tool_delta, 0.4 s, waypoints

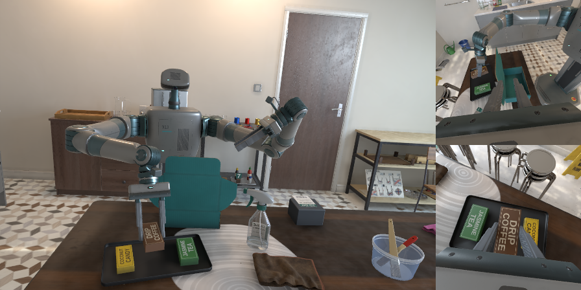R -175 533 837, 16 90 -41, -93 0 -36, 57. L 100 284 1094, -79 61 -4, -6 0 100, 30. Base. Camera 617, 2 25 97, 100 -7 0

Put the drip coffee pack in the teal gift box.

R414573383496499507498 L501500501500500500500 B500500500
